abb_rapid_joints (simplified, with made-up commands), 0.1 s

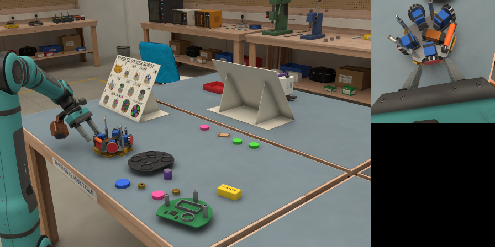R joints -55 0 116 -35 81 -58, 456 350 52, 34 -50 -80, -83 -56 0, 60. Base. Camera -100 -1189 670, 52 78 -34, 82 -57 -4
MoveAbsJ [-55.3,0.1,116.1,-34.7,80.9,-57.7], v10, fine, tool0;
g_MoveTo 60.0;
Set_base [0.0,0.0,0.0];

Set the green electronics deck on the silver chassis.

MoveAbsJ [-56.6,-2.3,113.2,-32.6,85.1,-55.4], v200, fine, tool0;
